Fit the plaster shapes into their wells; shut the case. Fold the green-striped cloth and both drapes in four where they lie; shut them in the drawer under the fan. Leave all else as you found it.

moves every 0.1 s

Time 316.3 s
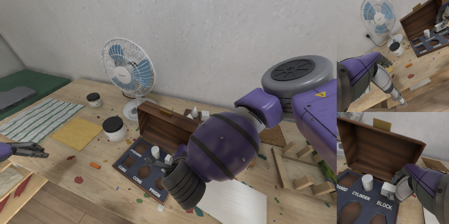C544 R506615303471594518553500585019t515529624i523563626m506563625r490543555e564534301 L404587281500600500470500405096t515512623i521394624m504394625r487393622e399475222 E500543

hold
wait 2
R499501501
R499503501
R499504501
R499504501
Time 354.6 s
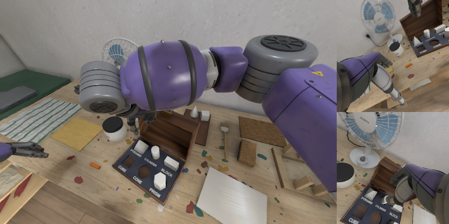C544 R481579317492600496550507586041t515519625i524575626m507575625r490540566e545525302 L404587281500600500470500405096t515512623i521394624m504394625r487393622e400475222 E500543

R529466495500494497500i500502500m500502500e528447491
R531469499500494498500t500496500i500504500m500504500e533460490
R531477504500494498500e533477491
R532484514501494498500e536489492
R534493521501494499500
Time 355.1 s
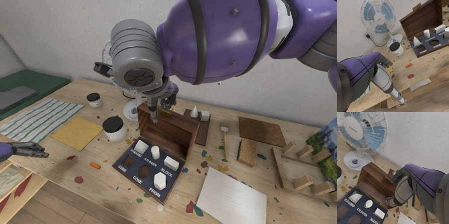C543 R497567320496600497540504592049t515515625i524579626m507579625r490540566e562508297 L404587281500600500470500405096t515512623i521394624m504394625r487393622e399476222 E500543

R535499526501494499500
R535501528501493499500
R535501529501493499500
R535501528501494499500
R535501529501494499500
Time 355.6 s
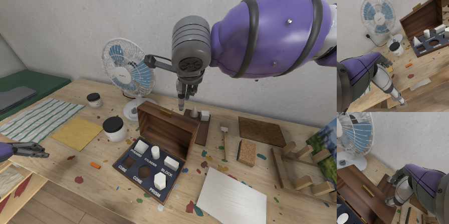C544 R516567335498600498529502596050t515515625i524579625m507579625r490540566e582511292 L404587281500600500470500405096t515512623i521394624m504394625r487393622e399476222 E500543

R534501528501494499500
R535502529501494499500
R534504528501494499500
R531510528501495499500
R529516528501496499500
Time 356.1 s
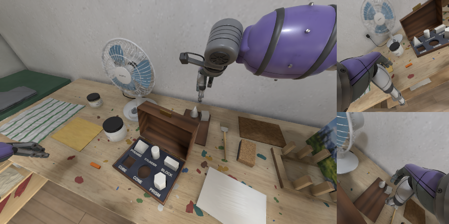C543 R534570350500600499519501598050t515515625i524579626m507579625r490540566e594516287 L404587281500600500470500405096t515512623i521394624m504394625r487393622e399476222 E500543

R526522527501497500500
R524527526501497500500
R524529527501497500500
R523529526501497500500
R522529525501497500500
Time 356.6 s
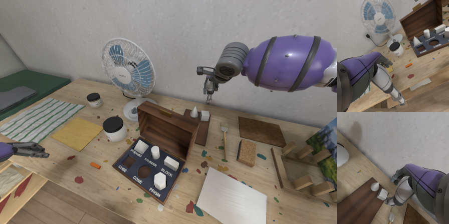C544 R547584364500600500513500599050t515515625i524579626m507579625r490540566e597524286 L404587281500600500470500405096t515512623i521394624m504394625r487393622e399476222 E500543

R520531523500497500500
R514534517500498500500e496514504
R509538512
R504537506
R502533503501500500500
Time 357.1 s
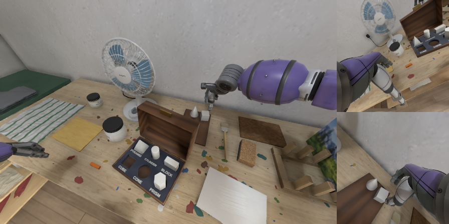C544 R553603370500600499510501599050t515515625i524579626m507579625r490540566e595533288 L404587281500600500470500405096t515512623i521394624m504394625r487393622e399475222 E500543

R501525502
R500518501
R499509500
R500503500
hold
hold
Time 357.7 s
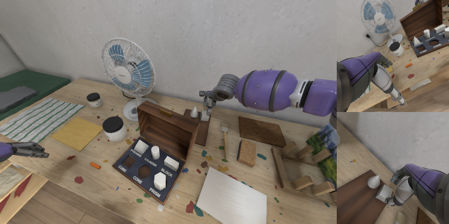C544 R552609371500600500510500599050t515515625i524579626m507579625r490540566e593537289 L404587281500600500470500405096t515512623i521394624m504394625r487393622e399475222 E500543

R500502500
R500505501
R499508501500499501500
R499510500
R499511500
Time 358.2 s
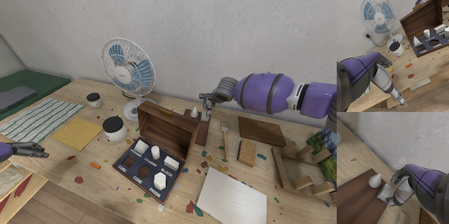C544 R552613371500600500509500600050t515515625i524579626m507579625r490540566e593539289 L404587281500600500470500405096t515512623i521394624m504394625r487393622e399475222 E500543

R499511500
R500511500
R500510500
R500509500
R500508500
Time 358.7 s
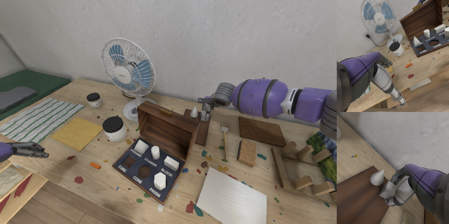C544 R552618371499600500509500600050t515515625i524579626m507579625r490540566e592541289 L404587281500600500470500405096t515512623i521394624m504394625r487393622e399475222 E500543

R500506500
R500504501
hold
R500501500
hold
hold
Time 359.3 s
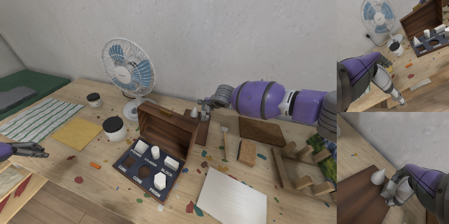C544 R552620371500600500509500600050t515515625i524579626m507579625r490540566e591543290 L404587281500600500470500405096t515512623i521394624m504394625r487393622e399475222 E500543

Rt500504500i500497500m500497500
Rt500506500i500495500m500495500
Rt500506500i500495500m500495500
Rt500505500i500495500m500495500
Rt500504500i500495500m500495500
Rt500499500i500494500m500495500
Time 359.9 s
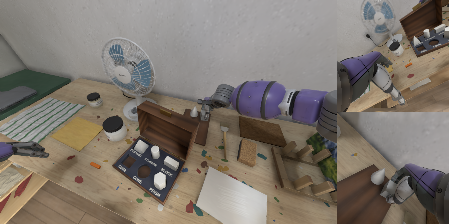C544 R552620371500600500509500600038t515521625i524573626m507573626r490540566e591543290 L404587281500600500470500405096t515512623i521394624m504394625r487393622e399475222 E500543

Rt501506499i500497499m499498499
Rt501514497i499496499m499496498r500500497
Rt502521495i499494498m499494497
Rt501518496r500500497
Rt501518496i499491498m500491498r500500497
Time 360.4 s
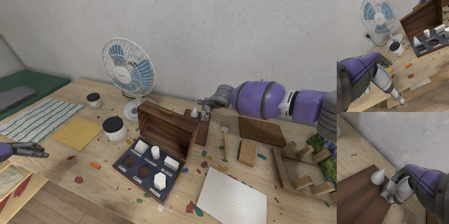C544 R552620371500600500509500600035t515523624i524573625m506573625r490540563e591543290 L404587281500600500470500405096t515512623i521394624m504394625r487393622e399475222 E500543

Rt501517496i499490498
Rr500500497
R500498500
R500490500r500501497
R500479500
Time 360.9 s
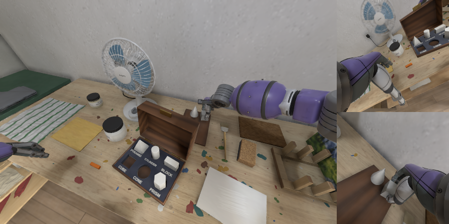C544 R552618371500600500509500600035t515522624i523572625m506572625r490540559e591542289 L404587281500600500470500405096t515512623i521394624m504394625r487393622e399475222 E500543

R499468498
R496462495r500501498
R492459491500501500500
R488461487499502500500e505477497
R485462484499503500500
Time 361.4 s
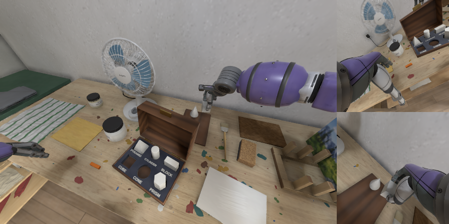C544 R549599368499600500511500599035t515522624i523572625m506572625r490542556e595532288 L404587281500600500470500405096t515512623i521394624m504394625r487393622e399475222 E500543

R484464482
R483463481500502499500
R483463482500503499500
R483463482
R483464482499502500500
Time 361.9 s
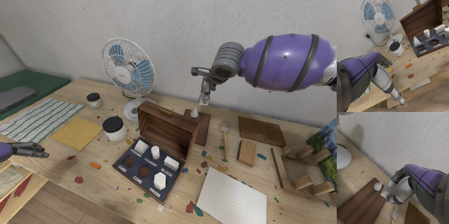C544 R540580358500600500515499599035t515522624i523572625m506572625r490542556e596522286 L404587281500600500470500405096t515512623i521394624m504394625r487393622e399476222 E500543

R483465482499503500500
R482468481500503500500
R478476479500504500500e490483503
R473485477499505500500e485484506
R469492474499506500500
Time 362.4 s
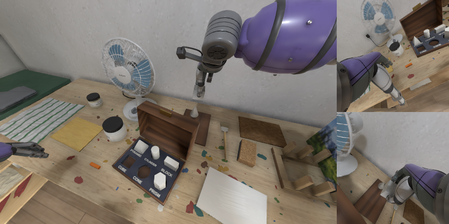C544 R529565347500600500522500598035t515522624i523572625m506572625r490542556e591513287 L404587281500600500470500405096t515512623i521394624m504394625r487393622e399475222 E500543

R467496473500507500500
R466499472500508500500
R467499472500507500500
R466499472499507500500
R465500472499507500500
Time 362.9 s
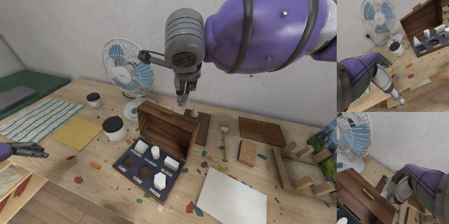C544 R511564332500600500535500594035t515522624i523572625m506572625r490542556e577509294 L404587281500600500470500405096t515512623i521394624m504394625r487393622e399475222 E500543

R466499472500508500500
R466499472500507500500e460485505
R466499472500507500500e458480501
R467501473499507500500e457488501
R468506477499506500500e459498502
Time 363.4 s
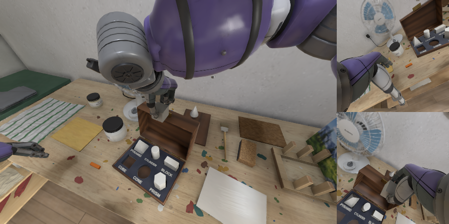C543 R494564318500600500547500588035t515522624i523572625m506572625r490542556e556503296 L404587281500600500470500405096t515512623i521394624m504394625r487393622e399475222 E500543

R469514482500504500500e461501501
R470522488e464506501
R471529491e467519504
R472533492e470537508
R471532493e472544507
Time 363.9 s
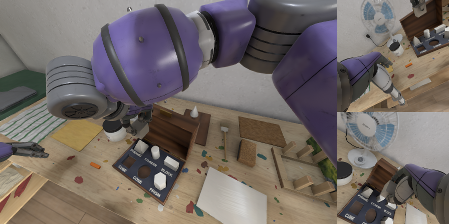C543 R478576311500600500550500586035t515522624i523572625m506572625r490542556e537510298 L404587281500600500470500405096t515512623i521394624m504394625r487393622e399475222 E500543

R471533493e473547504
R473533494e474544500
R478536495e479540498
R482538497e483542496
R486540499e488545494
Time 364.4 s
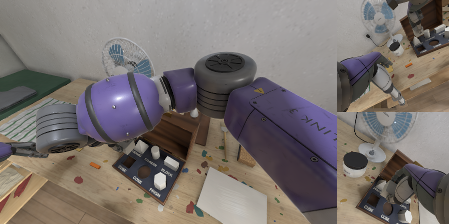C544 R465594308500600500550500586035t515522624i523572625m506572625r490542556e525533298 L404587281500600500470500405096t515512623i521394624m504394625r487393622e400475222 E500543

R490541500e492546492
R493538499e496543492
R496533499e499539491
R499525500e501531492
R500517501t500517496m500491497r500501500e502522493
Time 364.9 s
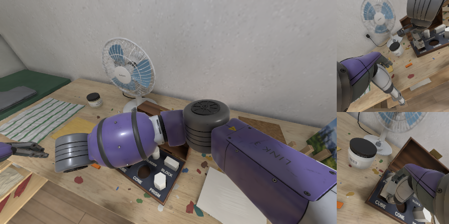C544 R461613308500600500550500586035t515522624i523572625m506572625r490542556e522555294 L404587281500600500470500405096t515512623i521394624m504394625r487393622e399475222 E500543

R500509500e502513496
R500503500
hold
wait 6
R500500500
R501502500500501500500
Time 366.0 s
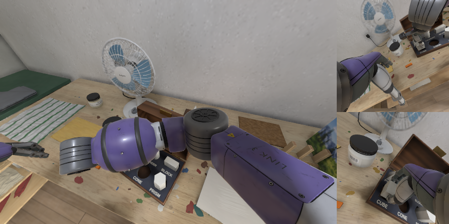C544 R461615308500600500550500586035t514522624i523572625m507572625r490543556e523558293 L404587281500600500470500405096t515512623i521394624m504394625r487393622e399475222 E500543

R501504500
R500504500
R500504500
R500504500
R500504500
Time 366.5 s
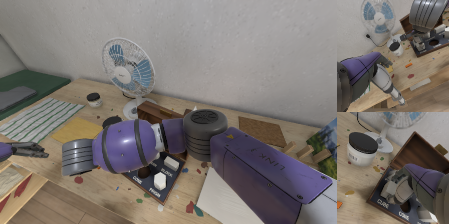C544 R461617308500600500551500586035t514522624i523572625m507572625r490543556e523559292 L404587281500600500470500405096t515512623i521394624m504394625r487393622e399475222 E500543

R500504500
R500504499t502517496
R500504500
R500503500
R500503500
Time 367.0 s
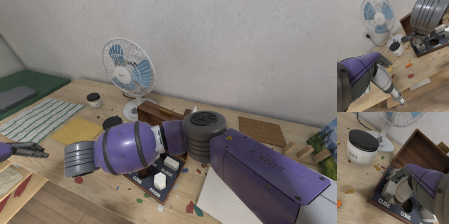C544 R461619308500600500551500586035t514522624i523572625m507572625r490543556e523560292 L404587281500600500470500405096t515512623i521394624m504394625r487393622e399475222 E500543

R500504500
R500504500e500506498
R500503500e501507497
hold
R500500500
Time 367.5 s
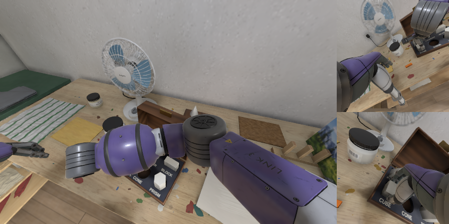C543 R461621308500600501551500586035t514522624i523572625m507572625r490543556e523562291 L404587281500600500470500405096t515512623i521394624m504394625r487393622e399475222 E500543

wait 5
Rt501511498i499494499m500494498
Rt500503500i500499500m500499500
Rt500499500i500501500m500501500
Rt500499500i500502500m500501500
Rt500498500i500502500m500502500
Rt500498500i500502500m500502500
Rt500496500i500503500m500504500
Ri500502500m500502500r500499502
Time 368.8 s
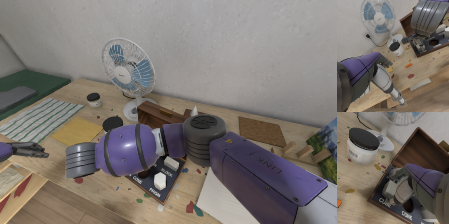C544 R461621308500600500551500586042t514518624i524576625m507576625r490543556e523562291 L404587281500600500470500405096t515512623i521394624m504394625r487393622e399475222 E500543

Rr500499505
Rt501499500r500499505
Rr500499505
Rr500499505
Rr500499505
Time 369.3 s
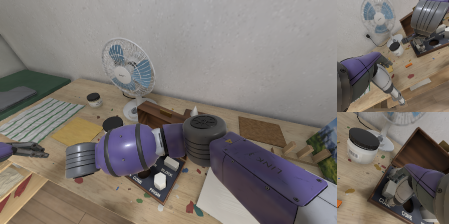C544 R461621308500600500551500586046t515516624i524577625m507577625r490541563e523562291 L404587281500600500470500405096t515512623i521394624m504394625r487393622e399475222 E500543

Rr500499503
hold
R500497500
R500488500
R501476500
